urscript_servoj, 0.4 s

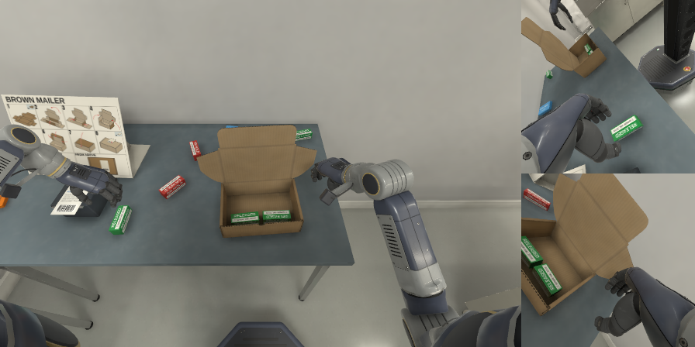R joints 53 28 -59 112 28 -80 -7, 496 -180 168, 14 -4 -99, 90 42 11, 54, tips 15 12 124, 21 81 125, 4 81 125, -12 82 122, -27 84 109. L joints 65 78 -89 47 107 -89 -105, 469 475 128, -1 17 -99, -7 98 17, 52, tips 15 -13 124, 21 -80 126, 4 -80 126, -13 -81 122, -27 -82 109. Torso joints 633. Base. Head 0 50. Camera 110 2 690, 64 0 -77, 0 -100 0
servoj([0.9241, 0.4812, -1.0295, 1.9482, 0.4867, -1.3893, -0.1224]) # right
rq_move(113) # right
set_thumb([0.015, 0.012, 0.124]) # right
set_index([0.021, 0.081, 0.125]) # right
set_middle([0.004, 0.081, 0.125]) # right
set_ring([-0.012, 0.082, 0.122]) # right
set_little([-0.027, 0.084, 0.109]) # right
servoj([1.1325, 1.3576, -1.5603, 0.8272, 1.8688, -1.5525, -1.8354]) # left
rq_move(118) # left
set_thumb([0.015, -0.013, 0.124]) # left
set_index([0.021, -0.080, 0.126]) # left
set_middle([0.004, -0.080, 0.126]) # left
set_ring([-0.013, -0.081, 0.122]) # left
set_little([-0.027, -0.082, 0.109]) # left
set_torso([0.633])
set_base([0.000, 0.000, 0.0000])
set_head([0.0010, 0.8719])

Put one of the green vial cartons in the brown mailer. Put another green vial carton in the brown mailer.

servoj([1.0695, 0.5829, -0.9127, 1.8342, 0.9100, -1.3951, -0.4182]) # right
rq_move(112) # right
set_little([-0.027, 0.083, 0.109]) # right
servoj([1.1329, 1.3578, -1.5600, 0.8265, 1.8690, -1.5531, -1.8366]) # left
set_little([-0.027, -0.083, 0.109]) # left
set_base([0.000, 0.000, -0.0001])
